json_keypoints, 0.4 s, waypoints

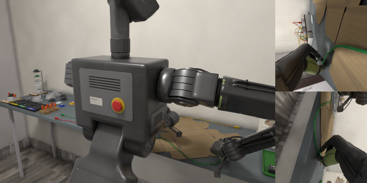R 361 -328 812, 66 -33 -68, 47 88 2, 0, tips 14 37 124, 16 59 126, 6 44 69, -10 41 61, -21 39 55. L 369 99 813, -35 64 -68, -87 -50 -2, 0, tips 15 -35 124, 16 -57 126, 6 -44 69, -10 -40 61, -21 -40 55. Base. Camera -531 -381 1339, 84 48 -26, 49 -87 0
{"right": {"points": [282.2, -288.1, 893.6, 356.5, -336.7, 812.2, 365.8, -319.0, 812.6], "thumb": [14.5, 36.8, 123.6], "index": [15.7, 58.7, 125.6], "middle": [6.5, 44.1, 68.7], "ring": [-9.6, 40.6, 60.7], "little": [-20.5, 39.1, 55.0]}, "left": {"points": [411.7, 21.6, 894.2, 360.2, 93.5, 812.4, 377.9, 103.7, 812.9], "thumb": [14.6, -34.8, 124.0], "index": [15.9, -56.7, 125.6], "middle": [6.5, -43.8, 68.6], "ring": [-9.8, -40.3, 60.8], "little": [-20.8, -39.7, 55.0]}, "base": [0.0, 0.0, 0.000]}

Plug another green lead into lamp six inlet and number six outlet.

{"right": {"points": [286.8, -285.1, 908.0, 356.2, -333.8, 822.4, 366.6, -316.4, 823.4], "thumb": [16.5, 52.8, 118.6], "index": [18.7, 41.7, 119.5], "middle": [6.5, 44.2, 63.9], "ring": [-9.5, 41.6, 56.8], "little": [-20.5, 39.5, 52.4]}, "left": {"points": [408.7, 21.1, 908.9, 360.3, 90.5, 823.3, 377.8, 100.1, 823.4], "thumb": [16.6, -48.8, 119.1], "index": [18.2, -42.5, 119.6], "middle": [6.5, -43.9, 63.8], "ring": [-9.8, -41.2, 56.9], "little": [-21.1, -40.7, 52.4]}}
